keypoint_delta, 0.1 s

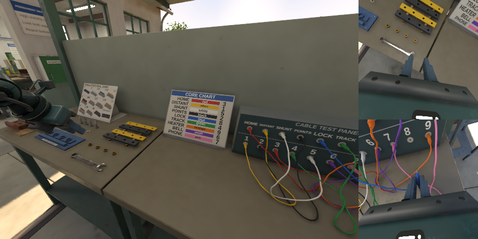R 692 350 197, 25 76 59, 92 0 -39, 11. L -355 221 375, 8 81 58, 99 -1 -13, 26. Base. Camera 464, 0 43 90, 100 0 0

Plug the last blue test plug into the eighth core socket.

R516510545510499497492499505 L500500500
